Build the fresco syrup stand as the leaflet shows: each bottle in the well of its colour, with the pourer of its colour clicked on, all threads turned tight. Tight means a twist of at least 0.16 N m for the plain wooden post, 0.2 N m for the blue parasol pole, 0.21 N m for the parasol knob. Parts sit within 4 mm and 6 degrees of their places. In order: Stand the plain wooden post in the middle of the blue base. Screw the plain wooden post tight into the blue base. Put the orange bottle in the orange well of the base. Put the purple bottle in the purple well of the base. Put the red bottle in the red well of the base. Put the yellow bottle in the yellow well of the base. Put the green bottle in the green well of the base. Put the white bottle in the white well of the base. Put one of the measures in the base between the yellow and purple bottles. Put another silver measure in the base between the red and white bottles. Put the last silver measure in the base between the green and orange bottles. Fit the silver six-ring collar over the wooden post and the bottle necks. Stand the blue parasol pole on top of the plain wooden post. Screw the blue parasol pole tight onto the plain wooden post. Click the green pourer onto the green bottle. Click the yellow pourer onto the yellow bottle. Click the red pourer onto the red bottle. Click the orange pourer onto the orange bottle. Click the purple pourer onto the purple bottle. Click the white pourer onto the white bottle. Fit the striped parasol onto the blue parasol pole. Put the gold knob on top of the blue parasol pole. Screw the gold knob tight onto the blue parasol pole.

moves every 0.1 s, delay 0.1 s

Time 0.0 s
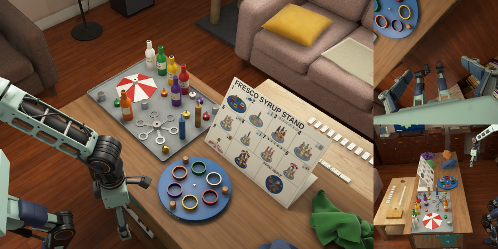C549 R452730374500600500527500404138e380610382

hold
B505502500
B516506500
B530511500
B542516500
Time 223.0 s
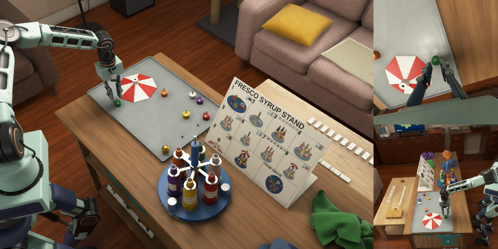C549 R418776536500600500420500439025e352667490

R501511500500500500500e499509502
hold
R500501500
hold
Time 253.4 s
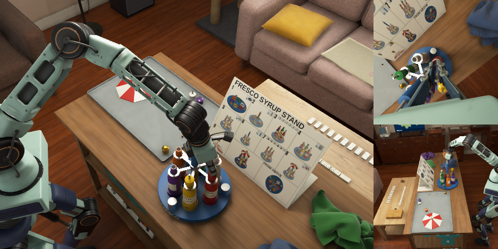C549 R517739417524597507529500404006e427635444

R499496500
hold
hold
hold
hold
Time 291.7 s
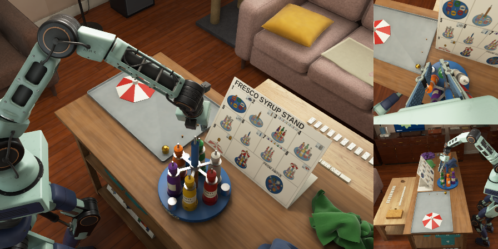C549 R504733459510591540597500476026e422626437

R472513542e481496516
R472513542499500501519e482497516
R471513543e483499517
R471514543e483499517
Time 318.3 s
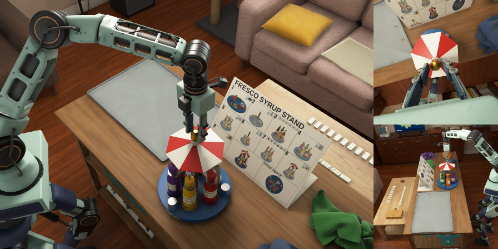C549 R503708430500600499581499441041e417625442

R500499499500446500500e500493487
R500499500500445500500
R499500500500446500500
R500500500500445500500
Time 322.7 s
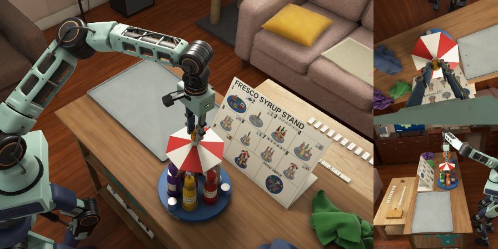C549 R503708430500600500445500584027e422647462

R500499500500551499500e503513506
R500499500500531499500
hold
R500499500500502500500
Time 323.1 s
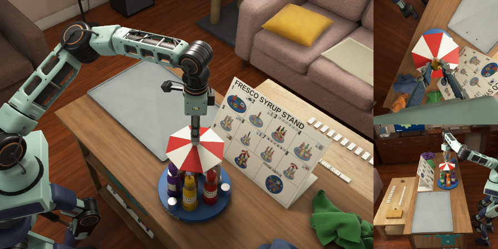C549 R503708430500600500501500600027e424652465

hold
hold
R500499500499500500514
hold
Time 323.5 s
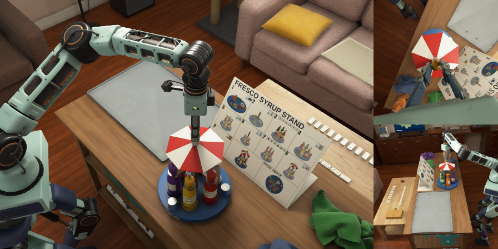C549 R503708430500600499502501600028e424652465

hold
hold
R499501500500496500500
R499501500500477500500
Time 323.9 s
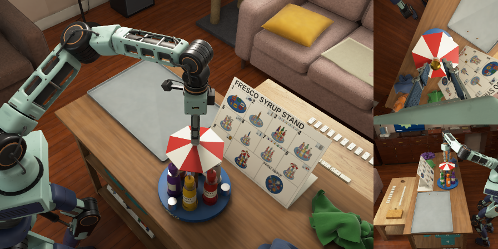C549 R503708430500600499501501600041e424652465

R500500500500456500500e497489496
R501499500500447500500
R500500500500445501500e497487493
R500500500500445501500
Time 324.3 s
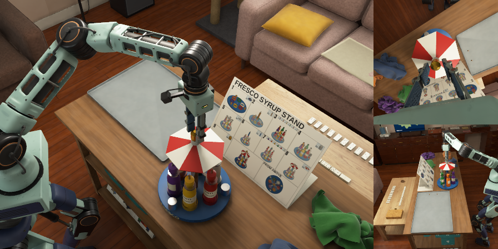C549 R503708430500600499440501580041e422648463

R500500500500445500500e496487493
R500499500500445500500
R500499500500446500500
R500500500500445500500e496486491
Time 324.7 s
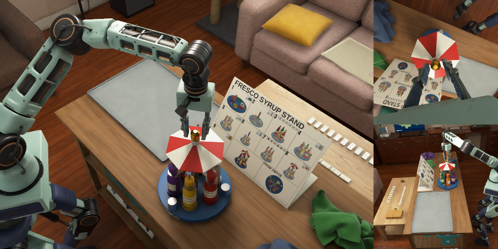C549 R503708430500600499400500510041e421642460

R500500499500446500500
R500500500500446500500
R500499500500445500500e497488489
R500499500499444500500
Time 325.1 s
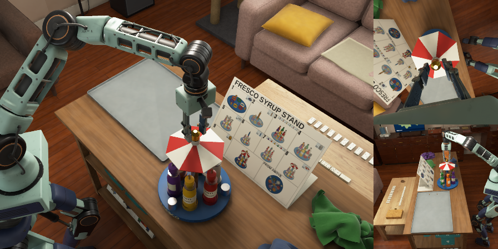C549 R503708430500600500425500433041e419635455

R500500501499445500500
R500500500500446501500e498489488
R500500499500446501500
R500500500500446500500
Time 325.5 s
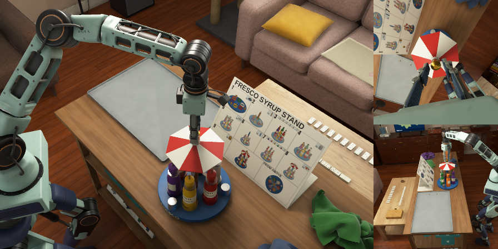C549 R503708430500600499500499400041e418630450

R500500500500446500500e498490487
R500499500500445500500
R501500500500446500500
R500500499500445500500e499493487
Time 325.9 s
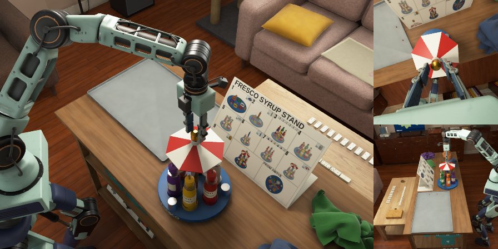C549 R503708430500600499574500432041e417626443

R500500499499445500500
R500500500499446500500
R499499500500445501500
R500499500500445501500e500495488
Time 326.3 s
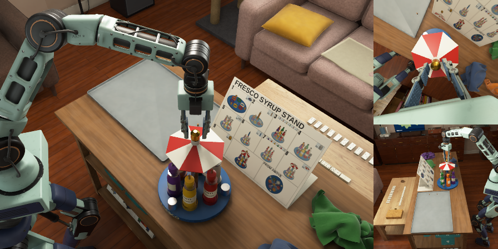C549 R503708430500600499598501520041e417622435

R500500500500446500500
R500501500500446500500
R500500499500450500500e500497490
R500500500500469500500
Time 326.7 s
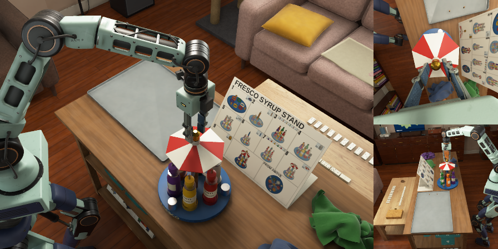C549 R503708430500600499561501579041e417620431

R500500501500489500500
hold
R500500500500501500460
R500500500500501500460
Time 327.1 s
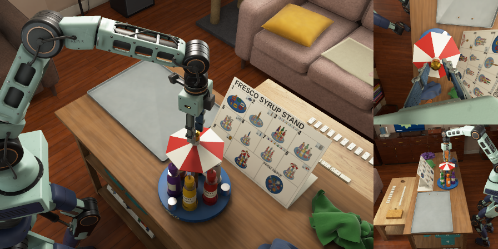C549 R503708430500600499545501589040e417620430

R500500500500500500460
hold
hold
hold
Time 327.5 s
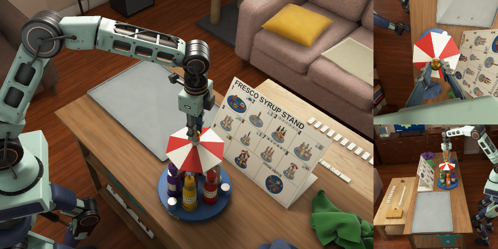C549 R503708430500600499545501589027e417620430

R500500500500504500500
R500500500500523500500
R500500500500544500500
R500500500500553500500e499504514
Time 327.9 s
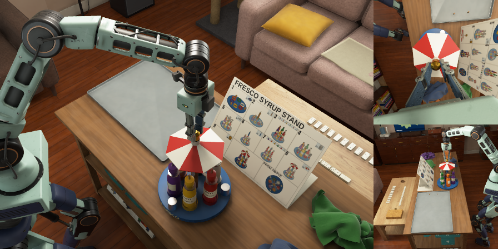C549 R503708430500600499565501576027e417620431

R500500500500555499500
R500500500500555499500
R500500500500554499500e500507513
R500500500500555499500
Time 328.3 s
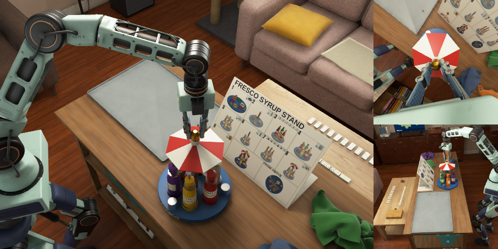C549 R503708430499600499600500492027e417623438

R500500500500554499500
R500500500500555499500e500507516
R500500500500555499500
R500500500499554499500
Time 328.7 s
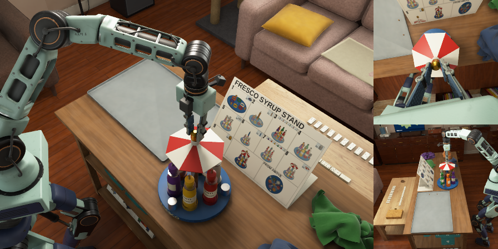C549 R503708430500600500569500428027e417625442

R500500500500555500500e501511516
R500500500500555500500
R500500500499555500500
R500500500499554500500e502513514
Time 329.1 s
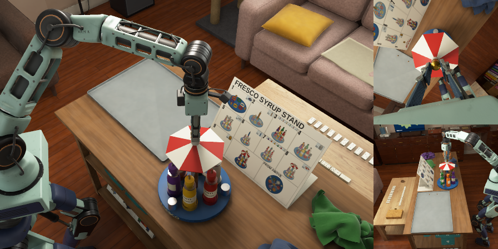C549 R503708430500600500494500400027e418630448

R500500500500555500500
R500500500499554500500e502514514
R500500500499555500500
R500499500500556500500e503515513
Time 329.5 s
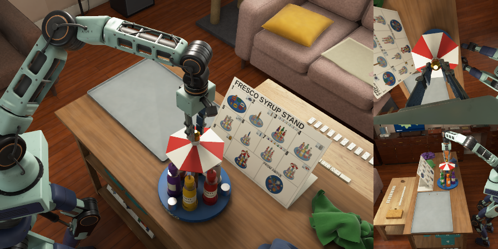C549 R503708430500600499416499446027e419636455

R500499500500555500500
R500499500500554500500
R500499500500555499500e503514510
R500499500500555499500
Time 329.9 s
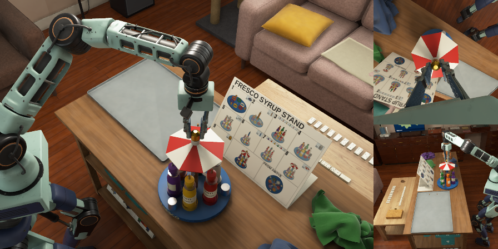C549 R503708430500600500401500516027e420641459

R500499500500555500500
R500499500500555500500e504515509
R500499500500554499500
R500499500500555500500
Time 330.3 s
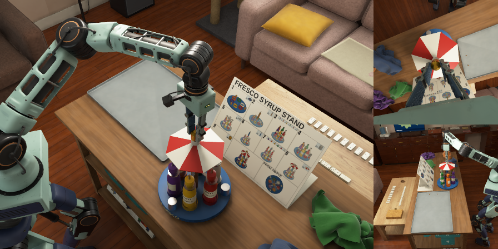C549 R503708430500600500445500584027e422647463

R500499500500551500500e504513505
R499499500500532500500
R500499500499511500500
R500499500
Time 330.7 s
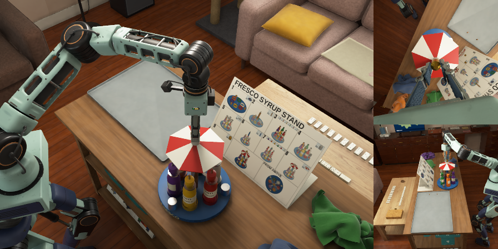C549 R503708430500600500501500600027e424652465

R500499500500500500500
R500499500500500500514
hold
hold
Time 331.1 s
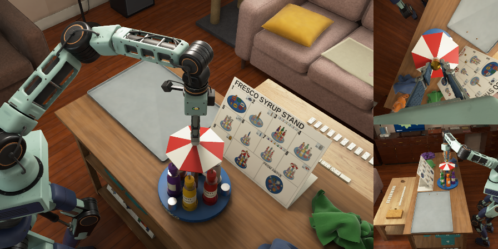C549 R503708430500600500501500600037e424652465

hold
R499501500500496500500
R499501500500477500500
R500500500499457500500e496491497
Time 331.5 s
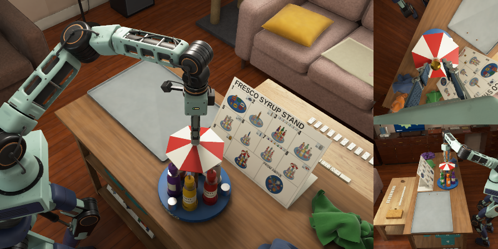C549 R503708430500600500486500599041e423651464

R500499500499448500500
R500500501500445501500e496488494
R500499500500446500500
R500500499500446500500
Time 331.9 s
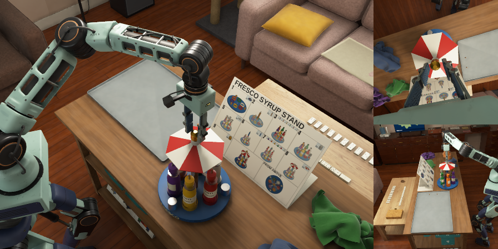C549 R503708430500600499425500566041e422647463

R500500500500446500500e497488492
R501500500500446500500
R500499500500446500500
R500499500500445500500e497486490
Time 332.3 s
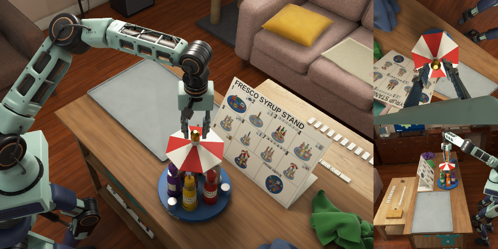C549 R503708430500600499401500489041e420641459

R500500499499446500500
R500500500499445500500
R500499500500445501500e498488488
R500499500500445501500
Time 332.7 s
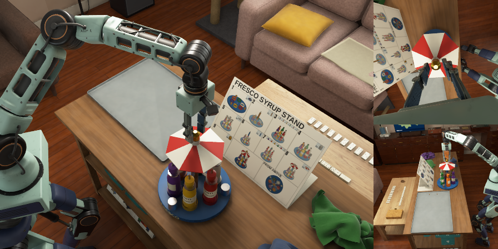C549 R503708430500600499450499414041e418633453

R500501500500445500500
R500500500500446500500e497490488
R500499500500445500500
R501500500500445500500
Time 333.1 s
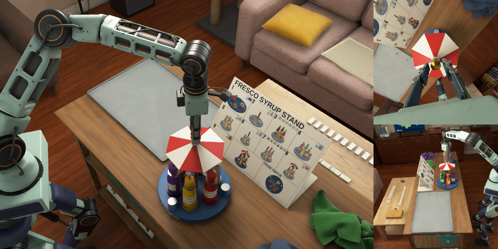C549 R503708430500600499531499405041e417628447

R500500499500446500500e499491487
R500500500499446500500
R499500501499446500500
R500499500500446500500e499493487
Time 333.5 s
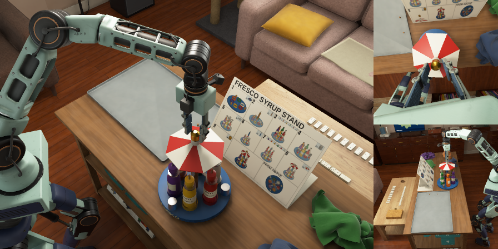C549 R503708430500600499591499458041e417624440

R500499499500445501500
R500500500499446501500
R500500500500445500500
R500500500500445500500e500495488
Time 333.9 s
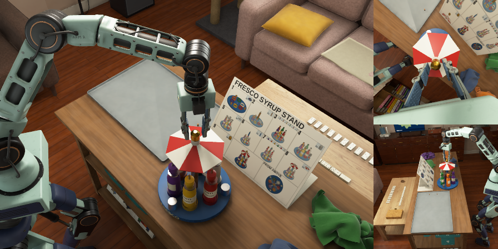C549 R503708430500600499596501529041e417622436

R500500500500445500500
R500500500500450500500
R500500499500469500500
R500500500
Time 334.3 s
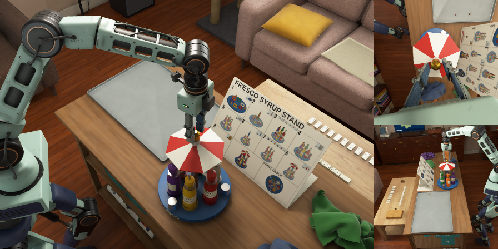C549 R503708430500600499549501587041e417620430

R500500501500499500500
R500500500500500500460
R500500500
hold
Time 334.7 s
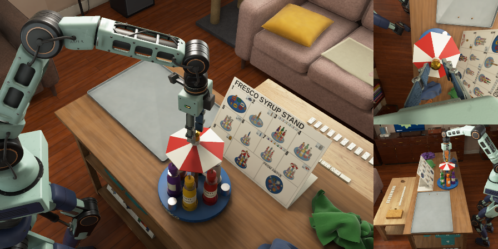C549 R503708430500600499545501589032e417620429

hold
hold
hold
R500500500500504500500
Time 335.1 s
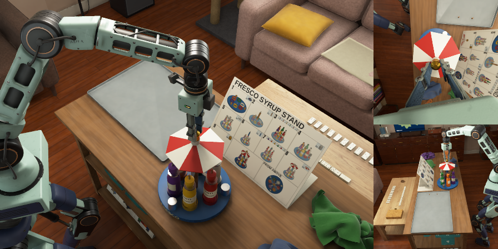C549 R503708430500600499545501589027e417620429

R500500500500524500500e500503508
R500500500500544500500
R500500500500552500500
R500500500500554499500e499504514
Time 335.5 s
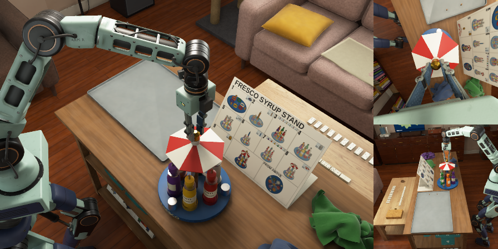C549 R503708430500600499579501561027e417621432

R500500500500555499500
R500500501500554499500
R500500500500554499500e500507514
R500500500500555499500
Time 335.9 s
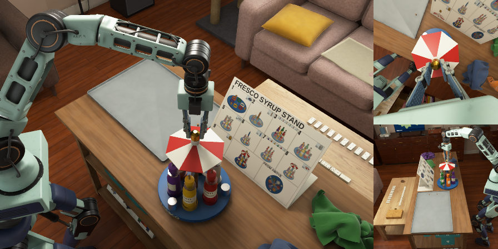C549 R503708430499600499598501483027e417623437

R500500500500555499500e500508515
R500500500500555499500
R500500500499555499500
R500500500499554499500e501510516
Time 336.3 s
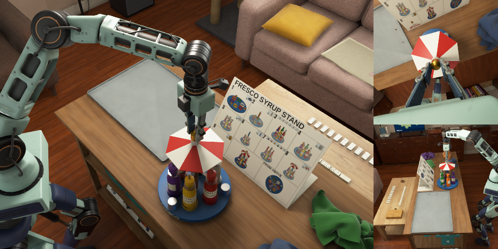C549 R503708430499600500553500415027e417626444

R500500500499555499500
R500500500499554499500e502512516
R500500500500555500500
R500500500499555500500
